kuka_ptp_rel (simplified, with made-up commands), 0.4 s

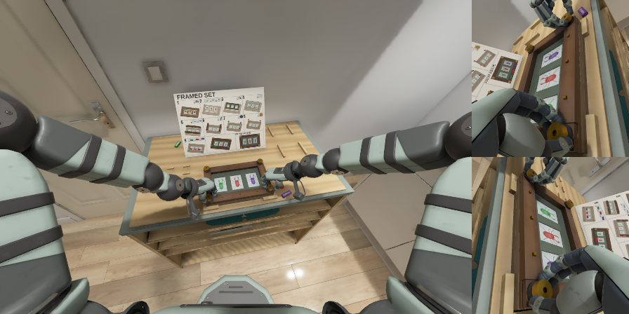R joints 136 25 12 116 -8 -8 -69, 466 -136 915, -1 0 -100, 51 86 -1, 17, tips 13 25 104, 20 53 105, 5 55 105, -9 34 51. L joints 140 17 17 132 -1 17 -43, 423 102 913, -1 0 -100, -77 64 0, 16, tips 15 -25 104, 20 -53 105, 4 -54 105, -8 -34 51. Torso joints 717. Base. Head 0 47. Camera 134 0 1449, 68 0 -73, 0 -100 0

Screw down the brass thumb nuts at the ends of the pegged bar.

R: PTP_REL {A1 1.24, A2 -7.45, A3 11.06, A4 9.74, A5 27.17, A6 25.49, A7 50.49}
R: GRIP(1.8)
R: SET_thumb({thumb_x -0.4, thumb_y 2.9, thumb_z -0.9})
R: SET_middle({middle_x 0.5, middle_y -0.6, middle_z 0.1})
R: SET_ring({ring_x 0.0, ring_y 1.0, ring_z -2.7})
L: PTP_REL {A1 -5.31, A2 1.29, A3 -2.79, A4 -16.04, A5 -11.49, A6 -36.05, A7 -36.87}
L: GRIP(0.8)
L: SET_thumb({thumb_x -1.5, thumb_y -0.4, thumb_z -0.1})
L: SET_ring({ring_x 0.0, ring_y -1.0, ring_z -3.7})
